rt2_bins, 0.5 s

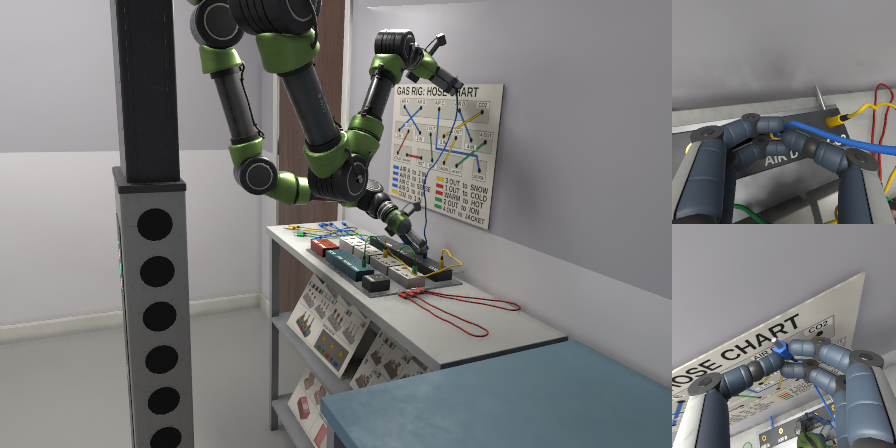R 645 11 1359, 88 -11 -47, -25 -93 -27, 0, tips 0 -8 129, 12 13 132, -12 2 129. L 622 54 905, 60 -36 -71, -30 -93 21, 0, tips 0 6 127, 12 -9 130, -12 1 127. Base. Camera -215 -1117 1334, 41 88 -24, 91 -42 3

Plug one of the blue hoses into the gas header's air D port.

0 129 129 128 128 128 128 254 128 128 128 128 128 128 128 128 128 119 131 138 128 128 128 225 128 152 140 128 108 136 128 109 135 128 128 128
